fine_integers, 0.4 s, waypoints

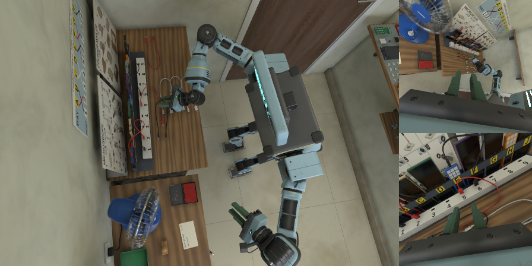R 593 -250 95, 80 -26 -54, -37 -92 -11, 27. L 429 345 430, 39 -75 -53, -35 -66 67, 22. Base. Camera 669 303 1436, -17 -25 -95, -97 22 11
59290,-24991,9523,26168,-5959,14624,2687,42937,34469,43025,21973,-1991,6586,2185,0,0,0

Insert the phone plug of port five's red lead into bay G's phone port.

59646,-22447,10698,26789,-12847,8212,2687,42966,34466,43018,21974,-1989,6584,2185,-3,-3,-1
